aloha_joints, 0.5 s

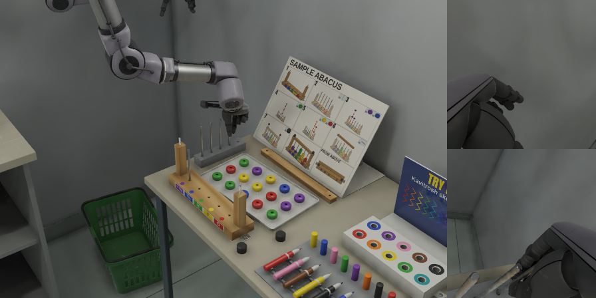R joints 7 0 69 38 -61 -75, 438 -170 86, 1 2 -100, 49 87 2, 0, tips 16 39 125, 21 55 125, 5 47 118, -11 40 66, -27 37 59. L joints -10 19 121 13 -73 10, 425 338 315, 0 0 -100, -100 0 0, 96, tips 15 12 123, 26 -105 124, 5 -106 125, -16 -106 122, -40 -102 103. Torso joints 733. Base. Camera -143 -1648 1073, 29 78 -55, 93 -36 0
[-0.172, 0.325, 2.105, 0.230, -1.268, 0.171, 1.00, 0.015, 0.012, 0.123, 0.026, -0.105, 0.124, 0.005, -0.106, 0.125, -0.016, -0.106, 0.122, -0.040, -0.102, 0.103, 0.127, -0.003, 1.206, 0.655, -1.068, -1.301, 0.00, 0.016, 0.039, 0.125, 0.021, 0.055, 0.125, 0.005, 0.047, 0.118, -0.011, 0.040, 0.066, -0.027, 0.037, 0.059, 0.733, 0.000, 0.000, 0.000]

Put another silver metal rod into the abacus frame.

[-0.172, 0.323, 2.106, 0.230, -1.269, 0.170, 1.00, 0.015, 0.012, 0.123, 0.026, -0.105, 0.124, 0.005, -0.106, 0.125, -0.016, -0.106, 0.122, -0.040, -0.102, 0.103, -0.001, 0.091, 1.561, 0.688, -1.246, -1.150, 0.00, 0.018, 0.046, 0.123, 0.021, 0.050, 0.123, 0.005, 0.046, 0.118, -0.011, 0.040, 0.066, -0.027, 0.037, 0.060, 0.733, 0.000, 0.000, 0.000]
